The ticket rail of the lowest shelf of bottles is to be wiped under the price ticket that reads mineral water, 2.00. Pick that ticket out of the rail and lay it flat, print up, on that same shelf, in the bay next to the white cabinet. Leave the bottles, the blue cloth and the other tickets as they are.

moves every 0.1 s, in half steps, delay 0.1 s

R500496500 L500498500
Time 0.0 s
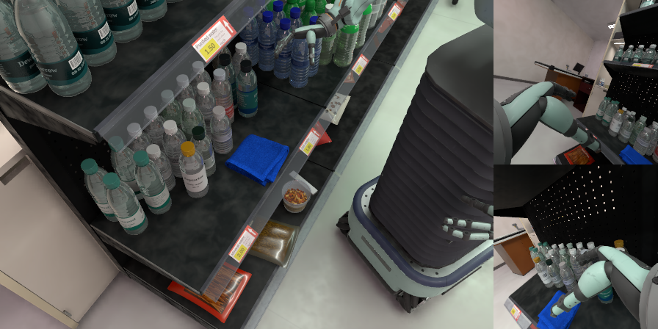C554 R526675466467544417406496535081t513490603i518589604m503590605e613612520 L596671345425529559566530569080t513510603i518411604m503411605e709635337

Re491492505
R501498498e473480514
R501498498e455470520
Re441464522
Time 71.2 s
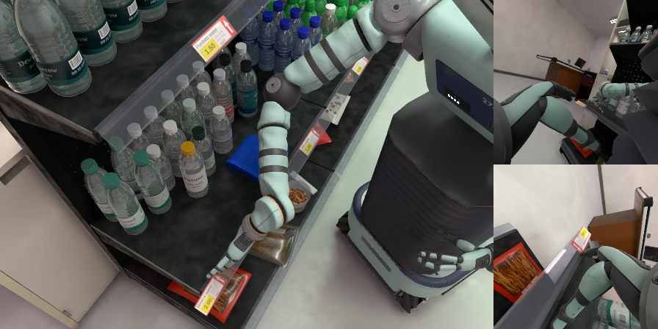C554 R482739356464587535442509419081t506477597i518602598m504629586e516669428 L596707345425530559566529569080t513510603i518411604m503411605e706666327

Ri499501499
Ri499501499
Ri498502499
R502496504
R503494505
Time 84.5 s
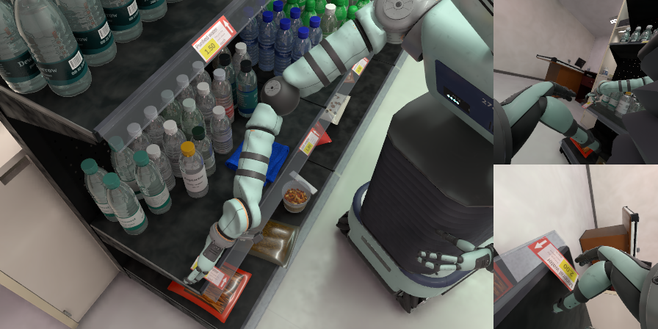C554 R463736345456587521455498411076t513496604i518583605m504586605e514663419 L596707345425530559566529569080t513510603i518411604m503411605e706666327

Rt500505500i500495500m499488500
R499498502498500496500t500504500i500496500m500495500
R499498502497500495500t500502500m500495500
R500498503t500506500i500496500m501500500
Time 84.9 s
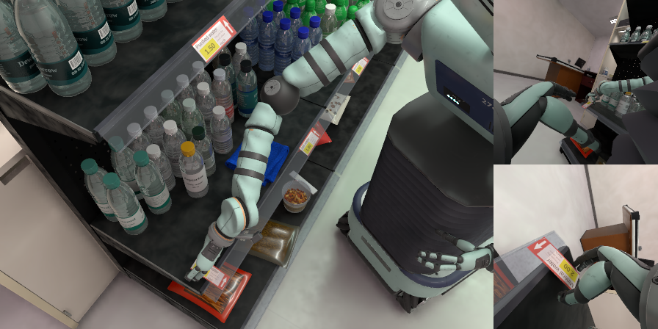C554 R463736345459589519455498411053t513507604i518572605m503572605e514663419 L596707345425530559566529569080t513510603i518411604m503411605e706666327

R500498503497502497500t500501500i500499500m500498500
Rt500505500i500497500m500498500
R500496503t500499500i500501500
Rm500499500
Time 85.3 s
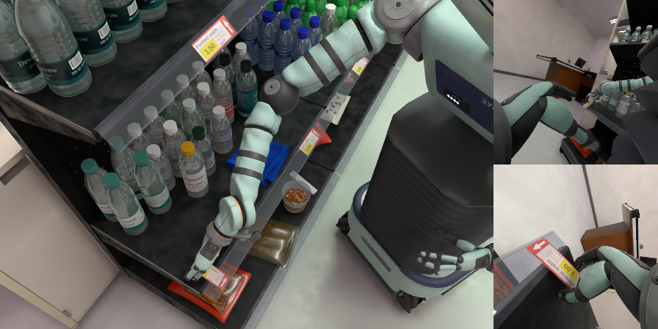C554 R463737345461590518454498411046t513511605i518569605m504570605e514663420 L596707345425530559566529569080t513510603i518411604m503411605e706666327

Ri500501500
hold
Rt500503500i500497500m500497500
R502498501t500505500i500495500m500495500
R500500503i500495500m500495500
Rt500504500i500495500m500495500
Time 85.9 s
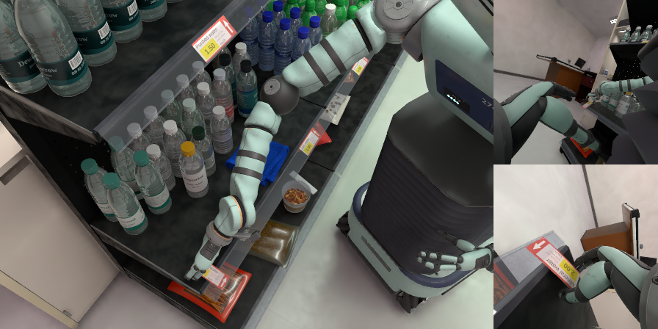C554 R462737345461590518454498411043t513512605i518567605m504567605e514663420 L596707345425530559566529569080t513510603i518411604m503411605e706666327

R500498503t500504500i500495500m500495500
R500500503t500504500i500495500m500495500
Rt500504500i500495500m500495500
R502498501t500504500i500495500m500495500
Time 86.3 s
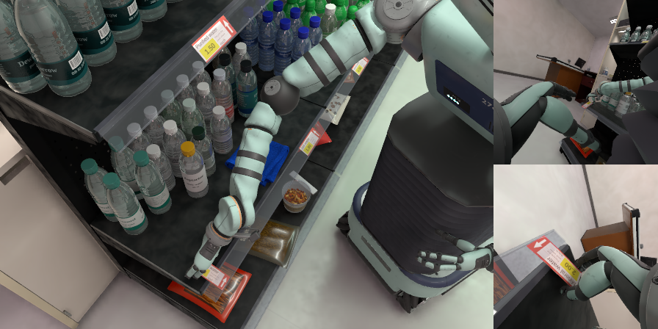C554 R462738345461590518454498411032t513516605i518561605m504561605e514664419 L596707345425530559566529569080t513510603i518411604m503411605e706666327

R502498501t500504500i500495500m500495500
Rt500504500i500495500m500495500
Rt500502500i500499500m500494500
Rt499500500m500494500
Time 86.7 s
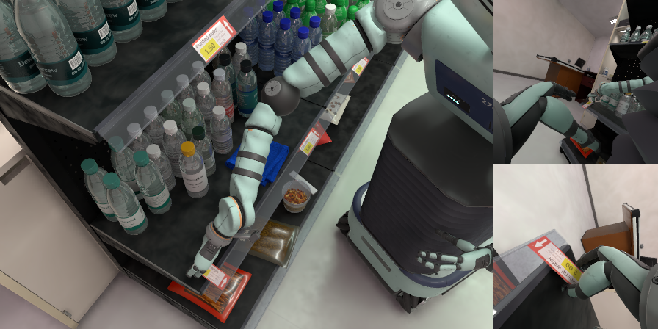C554 R462738345461590518454498411023t513520605i518556606m504555606e514664419 L596707345425530559566529569080t513510603i518411604m503411605e706666327

Rm500494500
Rm500494500
Rm500494500
R500496503t500503500i500499500m500498500
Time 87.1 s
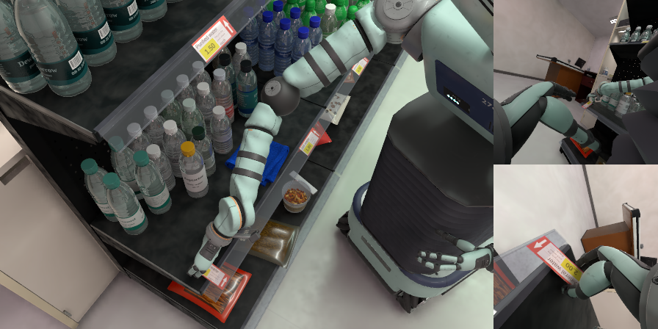C554 R462738345461590518454498411021t512519605i518557606m504549606e514664419 L596707345425530559566529569080t513510603i518411604m503411605e706666327

R497494503t501506499i500497499m500500499
R495492506i500496499m500500499
R491490508t500504499
R488486508
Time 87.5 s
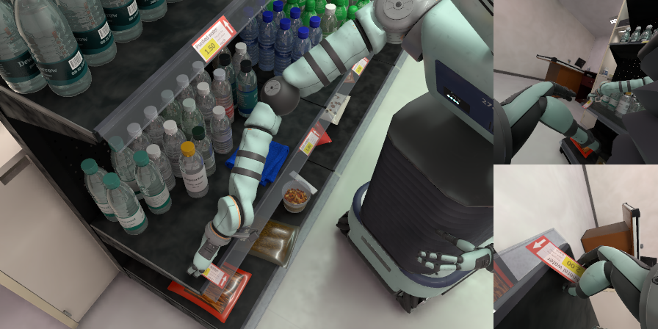C554 R461738346461590518454498411015t513523604i518555605m504546605e514663420 L596707345425530559566529569080t513510603i518411604m503411605e706666327

R484484510
R482484513t500501500
R482484513
R483484512
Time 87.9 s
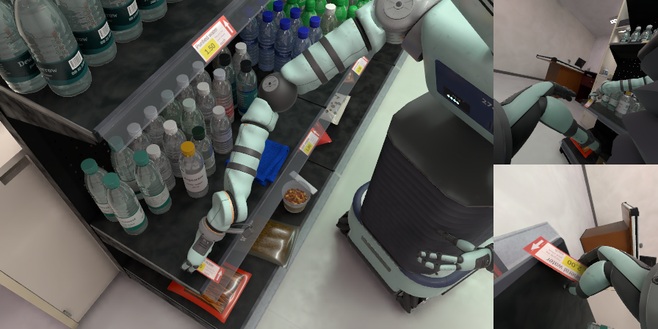C554 R458735348461590518454498411012t513525604i518553605m504546605e513662421 L596707345425530559566529569080t513510603i518411604m503411605e706666327

R486484512m500499500
R491484508t500501500
hold
R499494502i500499500
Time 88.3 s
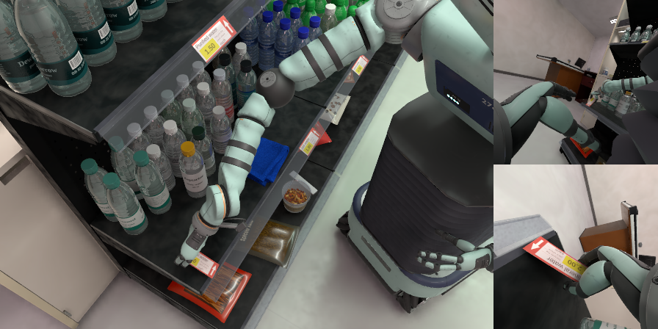C554 R454733350461590518454498411011t513525604i518553605m504545605e511660422 L596707345425530559566529569080t513510603i518411604m503411605e706666327

hold
Rt500501501i500500501m500498501
Rt500499501i500501501m500507501
R500498503500500497500m500509500
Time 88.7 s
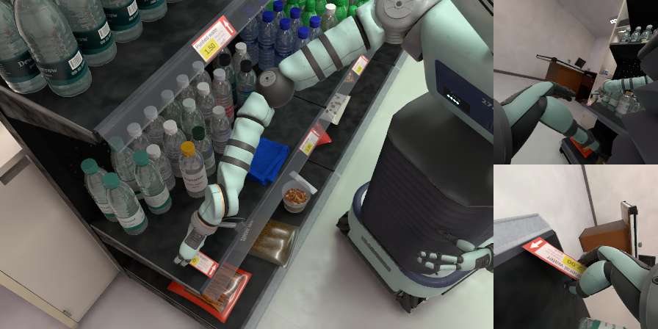C554 R454732350461590518454498411010t513526604i518552605m504545606e511660422 L596707345425530559566529569080t513510603i518411604m503411605e706666327

R496500505498500496500
R491502508497500495500
R487504510495500493500m500501500
R486508512495500491500
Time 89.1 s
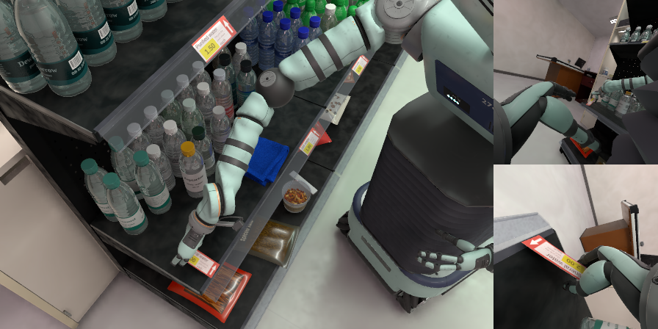C554 R453733351464592517454498411015t513525605i518553606m504553605e511659422 L596707345425530559566529569080t513510603i518411604m503411605e706666327

R486508512495500491500
R484508510495500491500
R484506510495500491500
R487504510493500492500
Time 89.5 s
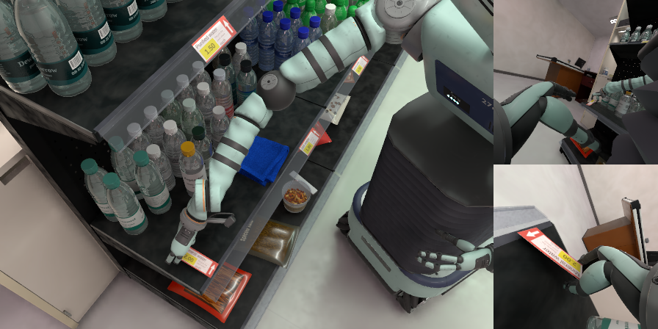C554 R449736353470595513454498411016t513525605i518553606m504553605e512659418 L596707345425530559566529569080t513510603i518411604m503411605e706666327

R491502511495500493500
R497502507
R501498506498500499500
R502496504
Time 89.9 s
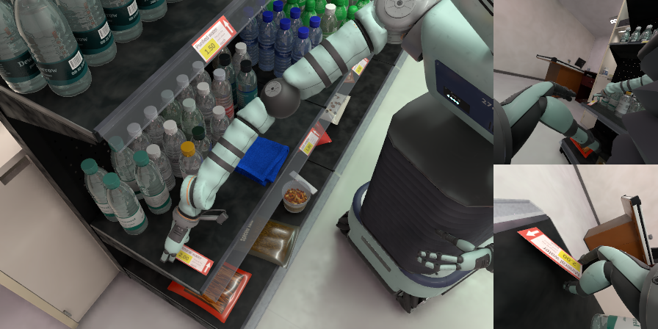C554 R446738354475596510454497412016t513525605i518553606m504553605e515661414 L596707345425530559566529569080t513510603i518411604m503411605e706666327

hold
hold
hold
hold
Rt500499500i500502500m500502500
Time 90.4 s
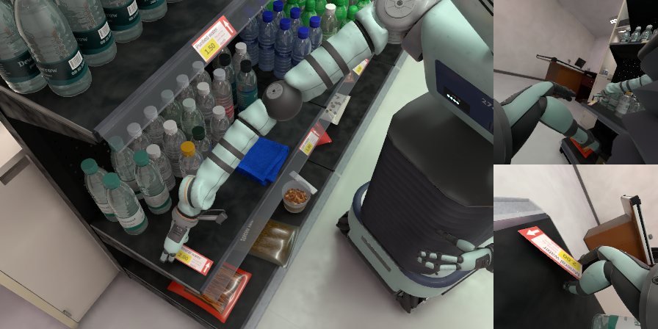C554 R446738354475596509453497412016t513525605i518553606m504553605e515661413 L596707345425530559566529569080t513510603i518411604m503411605e706666327

Rt500493500i500509500m500507500
Rt500487500i500514500m500513500
Rt500483500i500517500m500517500
Rt500480499i500517499m500516500
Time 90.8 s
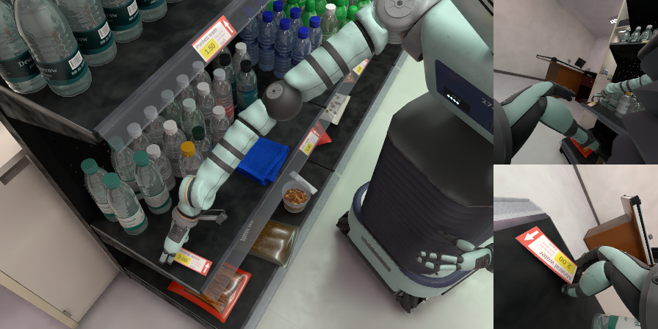C554 R446738354475596509453497412033t513517605i518563606m504562605e515661413 L596707345425530559566529569080t513510603i518411604m503411605e706666327

Rt500480499i500517500m500518500
Rt500482499i500517499m500518500
Rt500487499i500513499m500514500
hold
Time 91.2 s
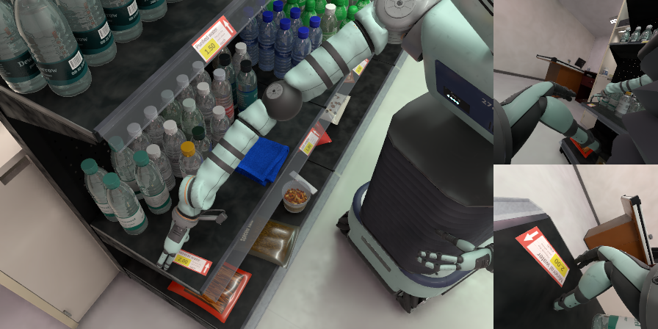C554 R446738354475596509453497412078t513494604i518585605m503584606e515661413 L596707345425530559566529569080t513510603i518411604m503411605e706666327

hold
hold
hold
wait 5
R506492502
